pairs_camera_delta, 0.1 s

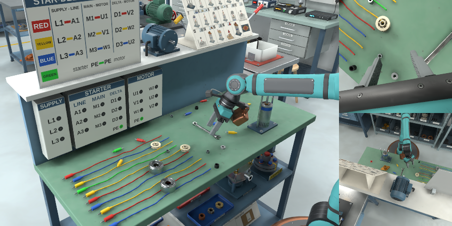R 177 64 1381, -43 80 42, -5 -49 87, 61. Base. Camera 811, 2 -87 -48

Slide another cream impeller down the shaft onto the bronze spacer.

position x=-62 y=+16 z=-11 rotation rx=+0.1 ry=-8.3 rz=-4.7 | base forward=+0 left=+0 turn_left=+0.0
